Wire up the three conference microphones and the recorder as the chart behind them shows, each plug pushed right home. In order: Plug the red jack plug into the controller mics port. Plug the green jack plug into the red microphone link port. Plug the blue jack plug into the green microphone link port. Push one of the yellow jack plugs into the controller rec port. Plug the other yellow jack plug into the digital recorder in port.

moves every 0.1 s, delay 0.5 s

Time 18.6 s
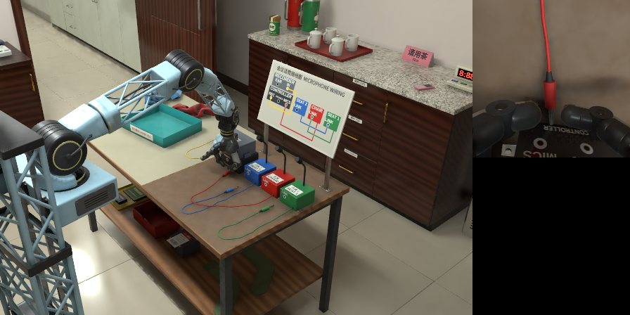C531 R491815748497600505423494564022t500476658i530619662m500522660r470620661e458667667

Ri500503497
Ri500503497
R500504499
R500511499499499500500
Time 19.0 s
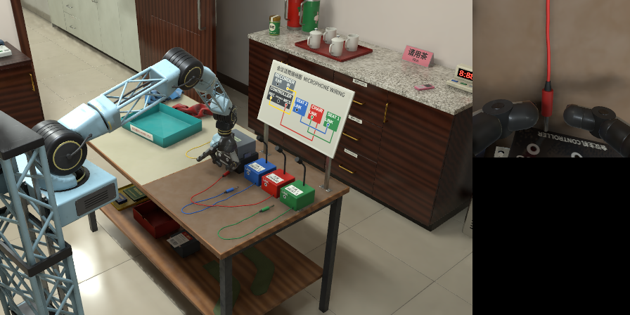C531 R489815747497600503420496559022t500476658i530622659m500522660r470623658e457666667

R500518499499499499500
R500520500i500503497
R500517500
R501513499
R500512499i500503497
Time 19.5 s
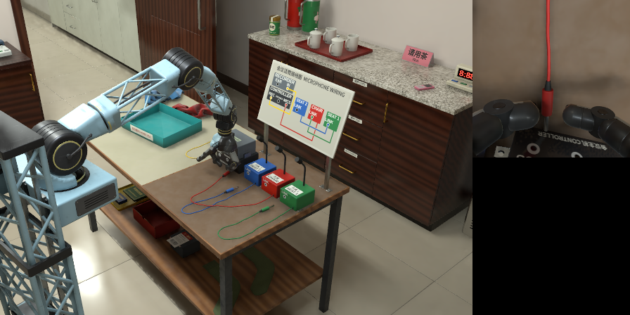C531 R489815747496600503420496560022t500476658i530621660m500521660r470624657e457668668

R500511499
R500508500i500503497
Ri500503497
Ri500503497
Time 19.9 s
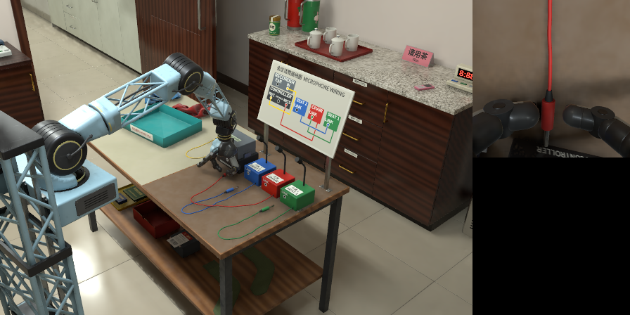C531 R490823747497600502419497559022t500476658i530620662m500521660r470624657e457673670

Ri500503497
Ri500506495
Rt500501501i500509493m500498500
Rt500504501m500495500
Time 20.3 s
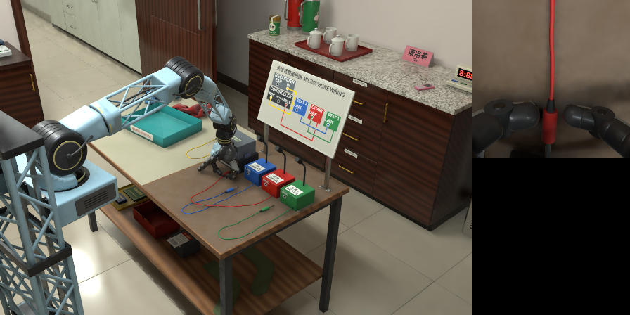C531 R490826746497600502419497559021t500477657i530618663m500521660r470624657e457676670

Rm500495500
Rt500504501i500502498m500495500
Rt500503501m500495500
Rt500503501m500495500
Rt500501499i500499501m500495497r500499501
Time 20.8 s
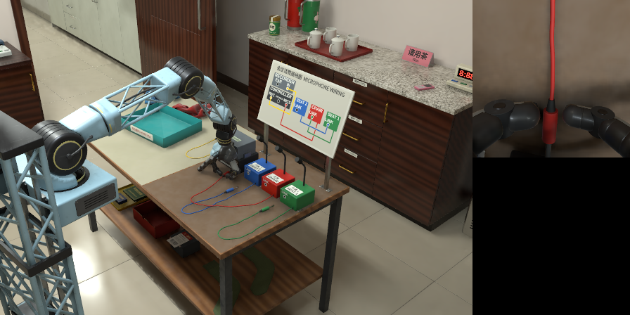C531 R490826746498600502419497559020t500477657i530622660m500520660r470624657e457676670

Rt500508495i500494505m500485491r500494505
Rt500514491i500493506m500476483r500493506
Rt500515491i500492506m500475483r500492506
R499500500t500517491i500492506m500474483r500492506
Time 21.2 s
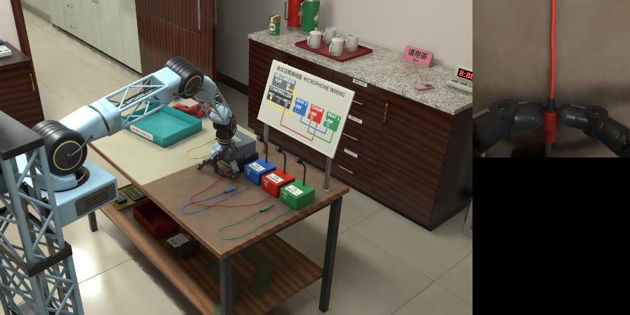C531 R490826746498600502419497559010t500481658i530625657m500515661r470624657e457676670

R498496499i500492506r500492506
R498491497i500492505r500492505
R494486492i500492505r500492505
R490483487i500492505r500492505
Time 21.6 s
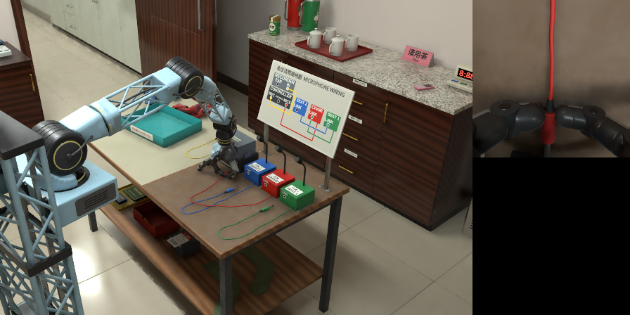C531 R490826746498600502419497559007t500482656i530618662m500513659r470618663e457676670

R488484486500502500500i500492505r500492505
R488486488500505501500i500492505r500492505
R488490491501509502500i500491504r500493504
R489491494502513503500
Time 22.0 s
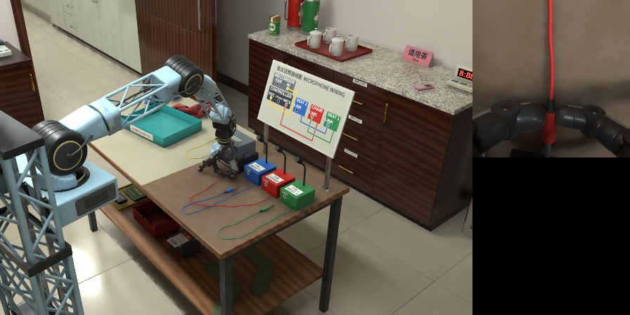C531 R489823745497600502419497559006t500483657i530609669m500513659r470608669e457672669

R492493497502515503500
R496495500501514502500
R503499505501509502500
R510502510501504501500
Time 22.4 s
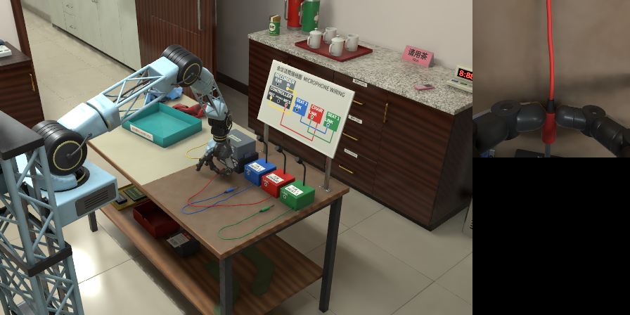C531 R484818741497600503423496564006t500483657i530599674m500513659r470599675e456662667

R514504511
R511505510
R506502506
hold
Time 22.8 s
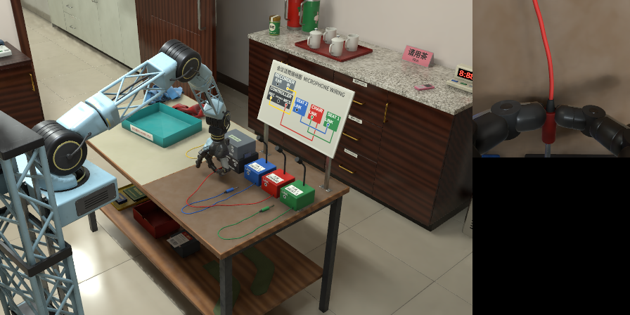C531 R482816741495600506436492576006t500483657i530595676m500513659r470597676e456659666

hold
R500500500
hold
R503501502500501500500
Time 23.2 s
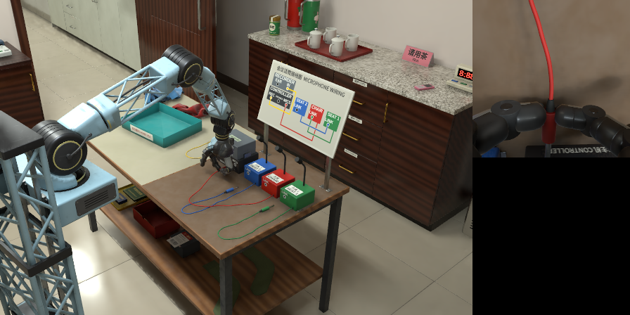C531 R486817744494600506437491577006t500483657i530595676m500513659r470597676e457665667

R506501504
R508501506500501500500
R508501506
R507500506
R506500505
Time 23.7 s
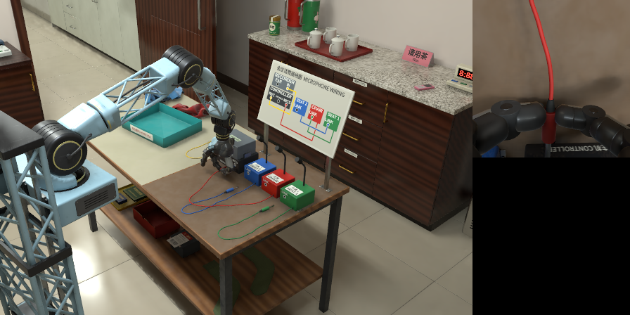C531 R487817745494600507437491577006t500483657i530595676m500513659r470597676e457665667

R506500505501500498500
R506500504503500495500
R505499504505499493500
R504499504506497493500
